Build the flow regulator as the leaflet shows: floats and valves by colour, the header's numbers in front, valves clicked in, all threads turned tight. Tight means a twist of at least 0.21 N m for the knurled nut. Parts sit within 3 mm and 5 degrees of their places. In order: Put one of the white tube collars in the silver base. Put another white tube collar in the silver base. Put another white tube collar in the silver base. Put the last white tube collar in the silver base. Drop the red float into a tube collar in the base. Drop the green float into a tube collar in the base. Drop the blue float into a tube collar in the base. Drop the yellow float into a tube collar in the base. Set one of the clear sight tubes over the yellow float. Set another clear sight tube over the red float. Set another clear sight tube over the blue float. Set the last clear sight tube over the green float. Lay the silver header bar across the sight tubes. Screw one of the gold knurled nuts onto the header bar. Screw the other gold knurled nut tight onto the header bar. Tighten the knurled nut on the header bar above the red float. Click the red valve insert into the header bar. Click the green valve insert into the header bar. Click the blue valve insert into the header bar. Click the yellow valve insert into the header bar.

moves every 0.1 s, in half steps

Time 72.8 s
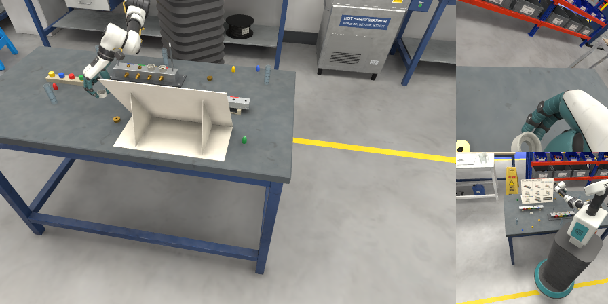C545 R376676502500600499416499446027t515524624i524567625m506566625r490543556l478542551e401629598

R505496523500498500500
R512498545499494502500
R518500567499490502500
R524496577500486500500
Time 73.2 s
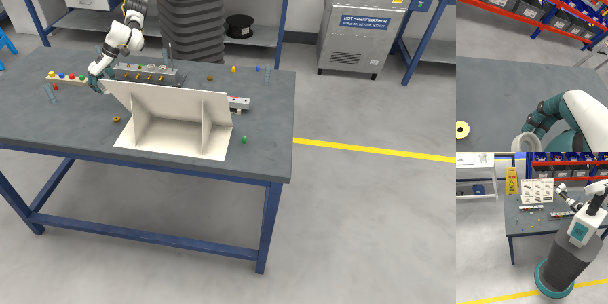C545 R378677509499600498418498443027t515524624i524567625m506566625r490543556l478542551e395637606

R527492588501484498500
R532484595501480498500
R535480603500478500500
R535480610500478500500
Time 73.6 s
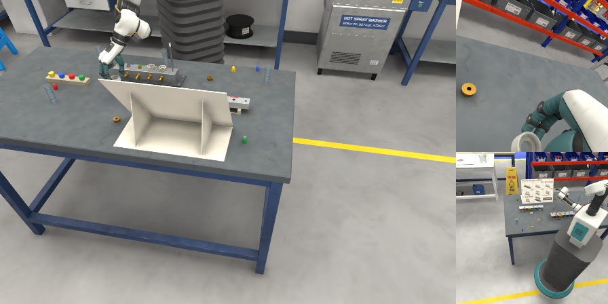C545 R384675530499600497427498432027t515524624i524567625m506566625r490543556l478542551e380645622

R533484611501480498500
R533494611501480498500
R531506610501482498500
R528518611501484498500
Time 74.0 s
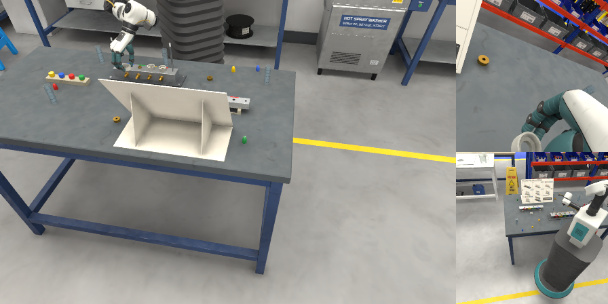C545 R390675551500600497436497423027t515524624i524567625m506566625r490543556l478542551e365644637

R527524608503486499500
R528530604503488499500
R525532591501492498500
R520530568500494500500
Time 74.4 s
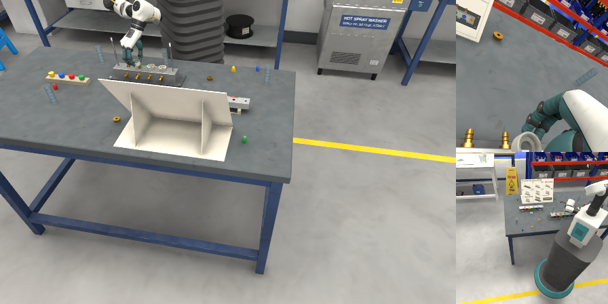C545 R394680569501600497442498419027t515524624i524567625m506566625r490543556l478542551e359646654

R514520542
R507510517
R504502505
hold
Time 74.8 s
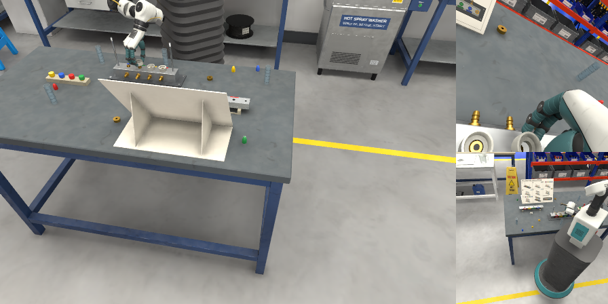C545 R395683574500600497443498418027t515524624i524567625m506566625r490543556l478542551e361648660

hold
hold
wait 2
R506500497
hold
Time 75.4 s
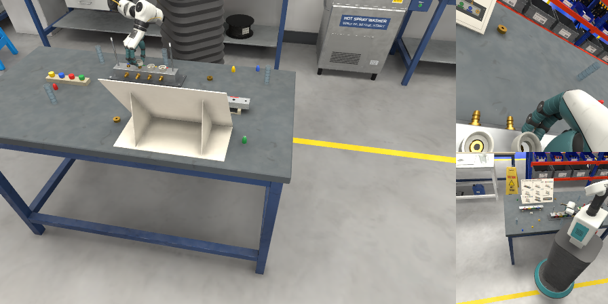C545 R396683574500600497443498418027t515524624i524567625m506566625r490543556l478542551e362649660

hold
hold
R502502501
R500508500
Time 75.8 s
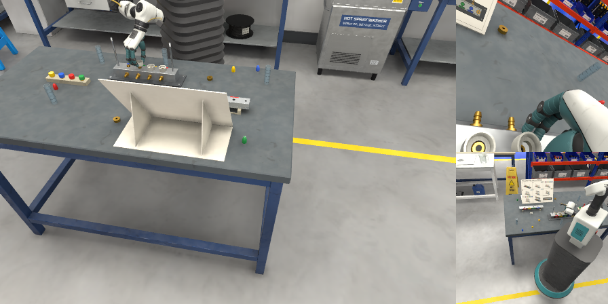C545 R396684574500600497443498418027t515524624i524567625m506566625r490543556l478542551e363649660

R501514498
R503514499
R504512500
R503508499498500499500
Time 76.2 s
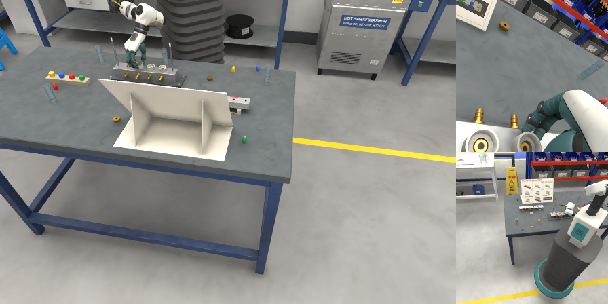C545 R396687574501600497443498418027t515524624i524567625m506566625r490543556l478542551e364650662

R503504499
hold
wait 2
Rt502513497i499492498m500495498
Rt501504499i500497499m500498499
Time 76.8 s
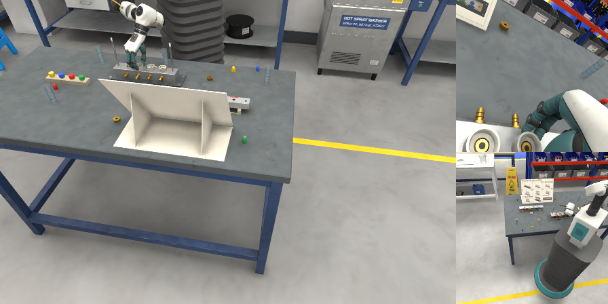C545 R396688574501600497443498418027t515524624i524567625m506566625r490543556l478542551e364650662

Rt500499500i500501500m500501500
Rt500497500i500503500m500503500
Rt500496500i500505500m500505500
Rt500496500
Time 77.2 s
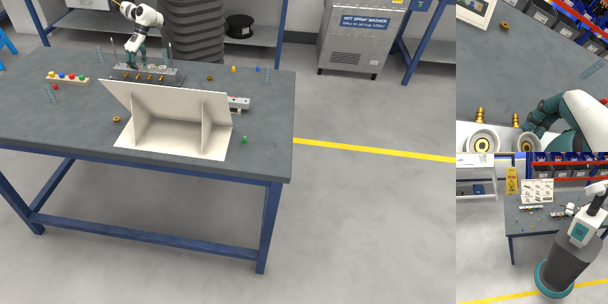C545 R396688574501600497443498418034t515521624i524571626m506570625r490543556l478542551e364650662

Rm500502500
Rt500497500
R502496501
R502478501t500497500
R505452498502496501500t500499500i499501500m500501500
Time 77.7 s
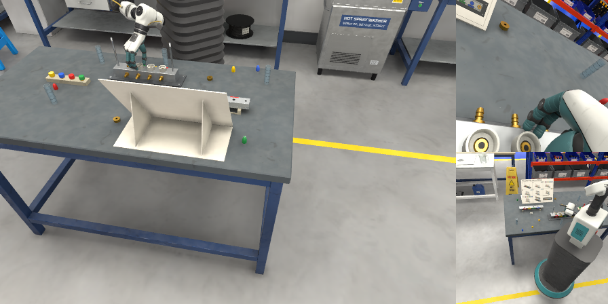C545 R396686574501600497443498418039t515518624i524573626m506572625r490543556l478542551e363650662

R510422490502486501500t500501500r500499504l500499501
R519404478503476504500t500502500l501498505
R535400465503466504500r500498507l500498504
R554410452503462504500l501498506
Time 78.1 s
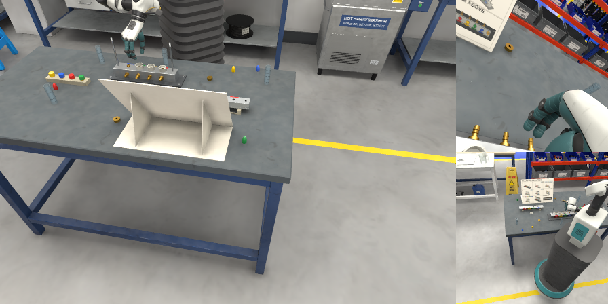C545 R397672571500600498452498412039t515519624i524573626m506573625r490542560l478540554e352637648

R568426442502460505500r500499505
R579444438502460505500r500500502l501500504
R582462442502458505500r500500502l500500502
R584472446502458505500
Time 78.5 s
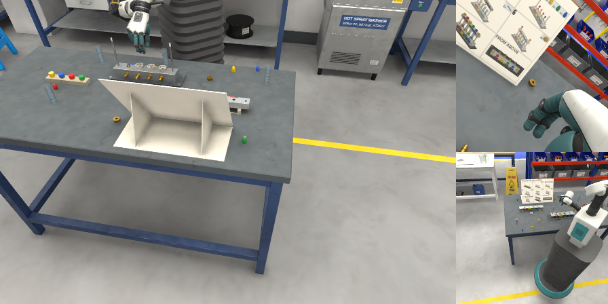C545 R412658559497600499481499402038t515520624i524573626m506573625r490540565l479539559e373650637

R581484451501458507500
R583492456499458506500
R583498461499458506500
R584500464499460506500
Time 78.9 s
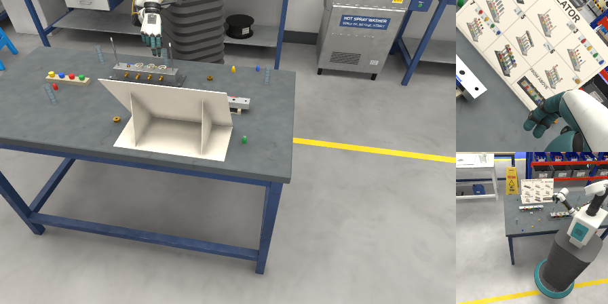C545 R428657549493600499510499400038t515520624i524573626m506573625r490540566l479539560e398656630

R585506469498460504500
R585510474498458504500
R586514476497458505500
R585516478497458505500
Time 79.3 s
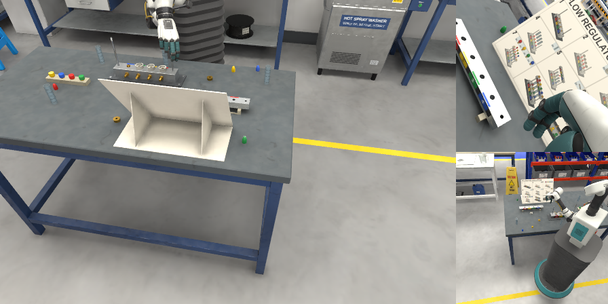C545 R442658544491600497534500406038t515520624i524573626m506573625r490540566l479539560e415655628

R585520483497460505500
R584524484496460503500
R586528488496460503500
R586530488496458503500
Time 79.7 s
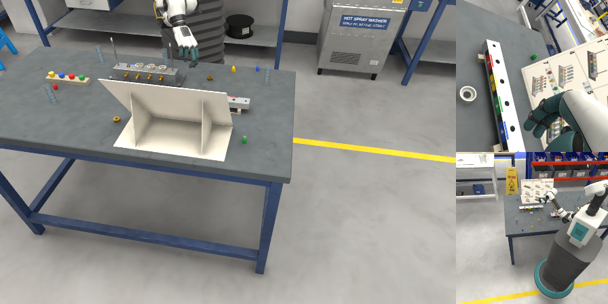C545 R459663539489599492559500419038t515520624i524573626m506573625r490540566l479539560e427653627

R587536491495458504500
R587542491495458504500
R588554493496460503500
R583564495495460502500
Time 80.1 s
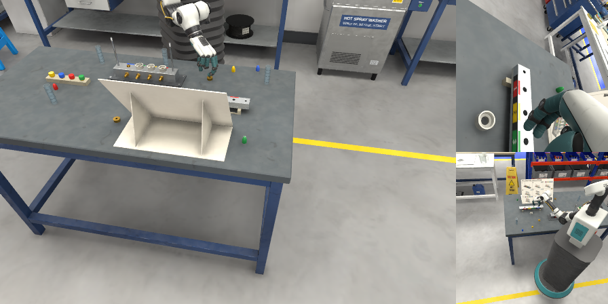C545 R478673536489598486581501442038t515520624i524573626m506573625r490540566l479539560e437649625

R573580496495462502500
R558590498495464502500
R537582500496472500500
R517562502496482498500
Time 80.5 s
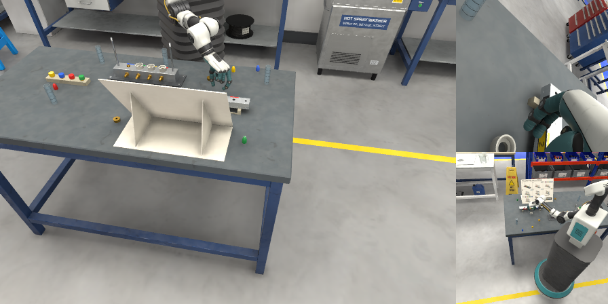C545 R490688535491598482592501461038t515520624i524573626m506573625r490540566l479539560e441646624

R504532502498492499500
hold
hold
hold
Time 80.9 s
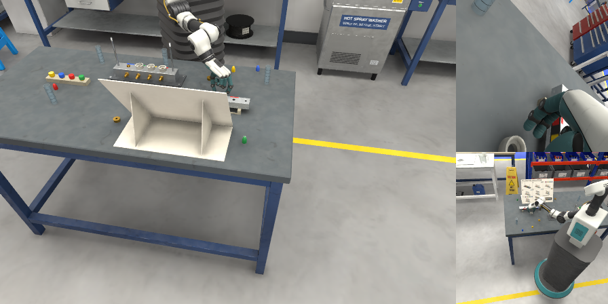C545 R491694535493598481594500466038t515520624i524573626m506573625r490540566l479539560e441646623

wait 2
R497496505
hold
R498496504
hold
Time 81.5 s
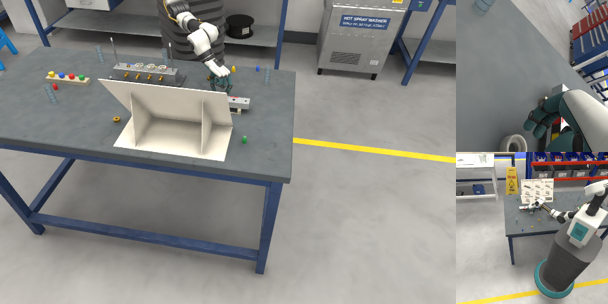C545 R490694535493598481594500466038t515520624i524573626m506573625r490540566l479539560e441647624

hold
hold
R501508503
R501518503
R501524503
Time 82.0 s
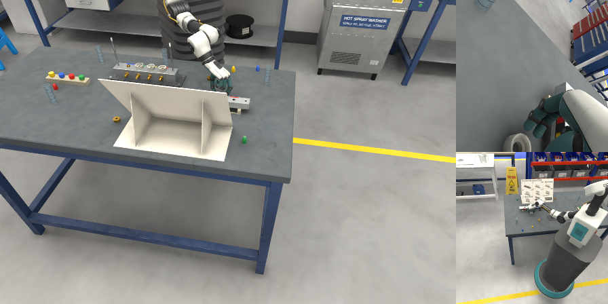C545 R491697535493598481594500466038t515520624i524573626m506573625r490540566l479539560e441646623

R501520503
R501514503
R501508503
hold
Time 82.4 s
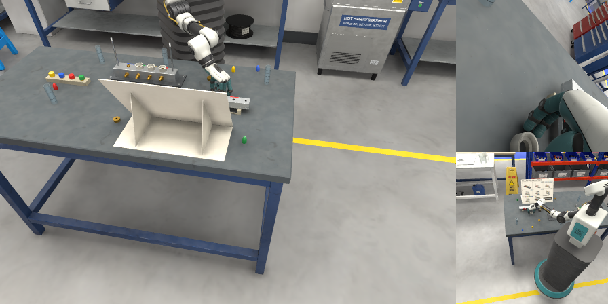C545 R491700535493598481594500466038t515520624i523573625m506573625r490540566l479539560e441646623

hold
Rt500504500i500495500m500496500
hold
Ri500495500m500496501
Rt500503501i500494500m500496501
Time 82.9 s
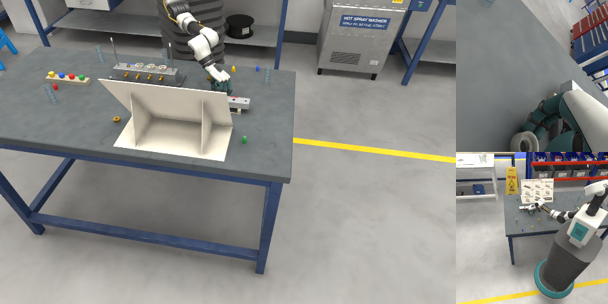C545 R491700535493598481594500466032t515523624i523570626m506569625r490540566l479539560e441646623

Rt500499501i500494500m500495500
Ri500498499m500499499
Rt501508498i500497498m500497498r500500499l500500499
Rt501516496i499495498m500496498r500500497l501500497
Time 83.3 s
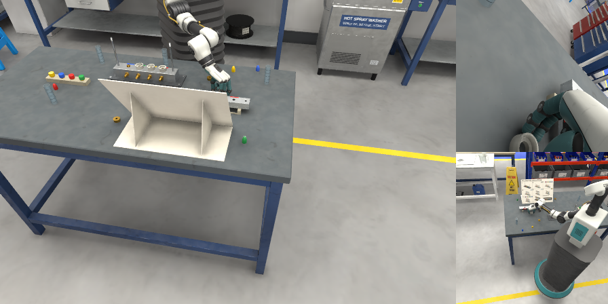C545 R491700535493598481594500466030t515522625i524567625m506567625r490540566l479539559e441646623

Rt502519495i499492499m500493498
R501492503i499492499r500500497l501501497
R501484503i499491498m500492497r500500497l501500497
R502470501t501516496i499490497l500500498
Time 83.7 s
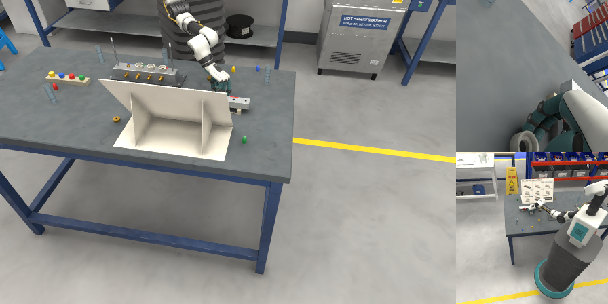C545 R490699535493598481594500466027t515525624i524568626m506567625r491540562l479539556e440646623

R502460501r500500497l500500498
R501468503
Rr499500497l500501498
hold
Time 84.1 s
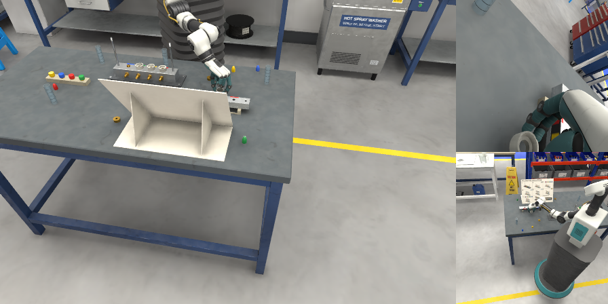C545 R491694535493598481594500466027t515525624i524567625m507566625r491540559l479539554e441647624

hold
R490484506500502500500m499493498r500501499l500501499
R475470509500508500500
R448456515500518500500
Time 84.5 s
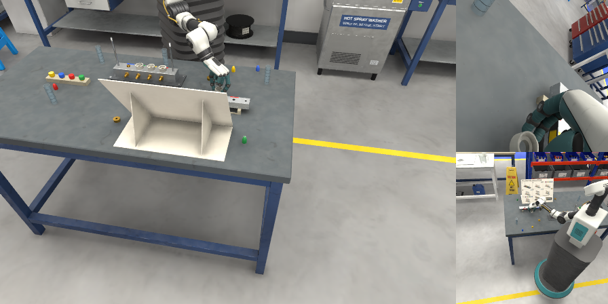C545 R489693536493598481594500465027t515525624i524567625m506566625r490540557l478541552e439648625

R428448522500526500500r500501499l500501499
R413444525501532498500
R408444523501536498500
R407446520501538498500r500502499
